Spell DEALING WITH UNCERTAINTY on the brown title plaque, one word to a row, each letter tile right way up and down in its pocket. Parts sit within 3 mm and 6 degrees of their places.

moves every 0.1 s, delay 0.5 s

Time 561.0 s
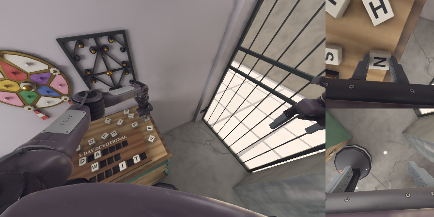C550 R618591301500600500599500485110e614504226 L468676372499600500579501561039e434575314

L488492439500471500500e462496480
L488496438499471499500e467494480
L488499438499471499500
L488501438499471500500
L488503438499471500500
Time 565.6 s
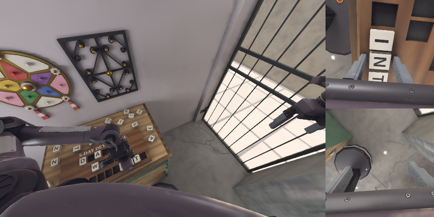C550 R618591301500600500599500485110e614504227 L453673292500600500455500589052e386573283

L521492550500547501500e527497532
L522496552500548500500
L521498552500548500500
L521501551500549500500
L521503550501548500500
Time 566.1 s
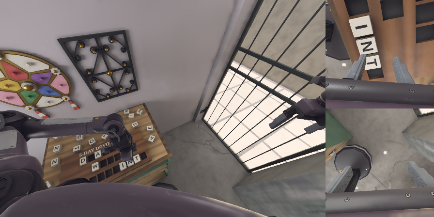C550 R618591301500600500599500485110e614504228 L458665303501600501490499600052e388571288

L520507548501546500500e538495524
L518509544501542500500
L513510534501533500500
L507509520501523500500
L503505509501512500500
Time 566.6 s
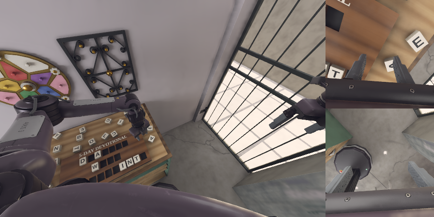C550 R618591301500600500599500485110e614504227 L470664331500600500574500568052e404570303

hold
hold
hold
L498510498
L498518498
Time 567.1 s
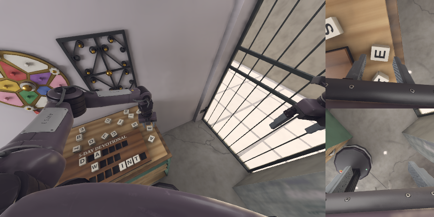C550 R618591301500600500599500485110e613504226 L477669350500600500599500512052e420568312

L499517498
L500511499500500500477
L499506499
hold
L498499499
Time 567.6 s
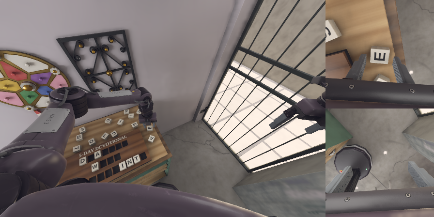C550 R618591301500600500599500485110e614504227 L477672350500600500599500512052e422569313

hold
L499499499
L499497499
L499487499
L496477497500501499500
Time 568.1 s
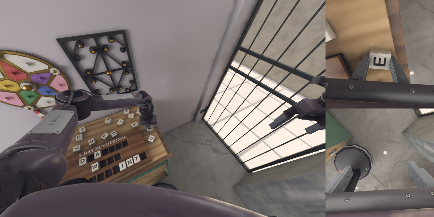C550 R618591301500600500599500485110e614504227 L477677350500600500599500511039e423572312

L482474488500508499500
L466475478500516500500
L454481472500520500500
L448487468499521500500
L446492466499522500500e454485467
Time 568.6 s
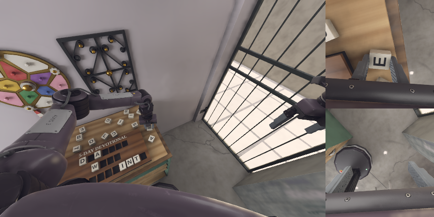C550 R618591301500600500599500485110e614504226 L477673350500600500599500511039e422571312

L447494466500522500500
L446496466500522501500
L446498466500522501500
L446500466499522500500
L446501466499522500500
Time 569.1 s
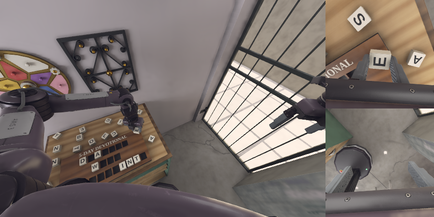C550 R618591301500600500599500485110e614504227 L455662336500600500598500479039e401563303

L446503466500522500500
L447505466500522500500
L449507467500521500500
L453508470500520501500
L464509477500516501500
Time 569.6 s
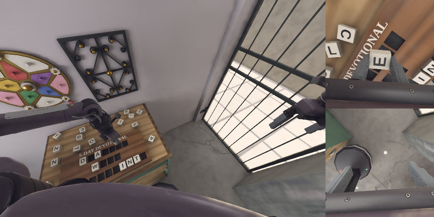C550 R618591301500600500599500485110e614504227 L426661318500600500580500440039e379557277

L476508484500511500500e500499481
L488505492
hold
hold
hold
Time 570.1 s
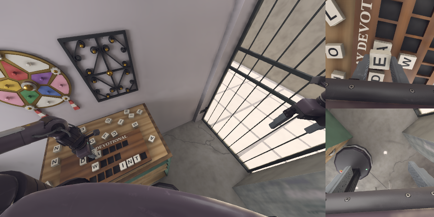C550 R618591302500600500599500485110e614504228 L399665301500600500552500414039e372554248

L501499499500501500500
hold
L501502499
L501508499
L501511499
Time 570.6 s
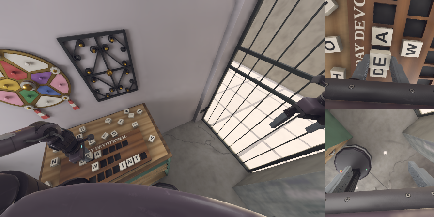C550 R618590302500600500599500485110e614503228 L394666298500600500546500411039e372553242

L501509499501500500500
L500507500
L500506499
L500505499
hold
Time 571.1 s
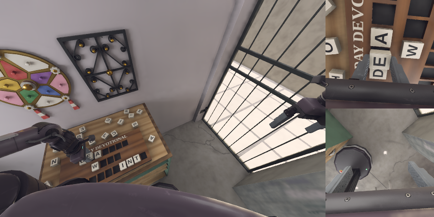C550 R618590302500600500599500485110e614503228 L394669298500600500545500411039e371553244

hold
hold
hold
L500500499500500500513
hold
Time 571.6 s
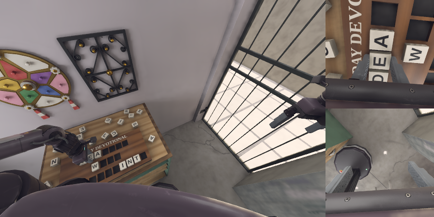C550 R618590302500600500599500485110e614503228 L394673298500600501545500411039e371554246

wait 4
L501495499
L501487499
L494482507501499499500
L484480520502497498500
L475483531502496496500
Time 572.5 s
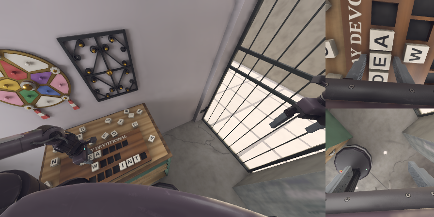C550 R618590302500600500599500485110e614503228 L394673298500600500545500411052e372554246

L469488539502497496500
L467493543503496496500
L467497543503496496500
L466500543503496496500
L466502542503496496500e508505540
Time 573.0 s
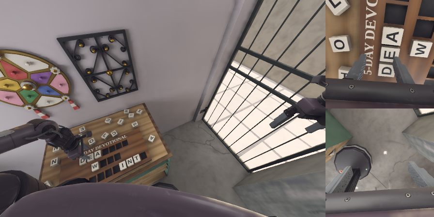C550 R618590302500600500599500485110e614503228 L390665304502600502547501412052e371553244

L467504541503496496500e511504545
L469508539503496496500
L473508534502497497500
L481510522501497498500
L489508512
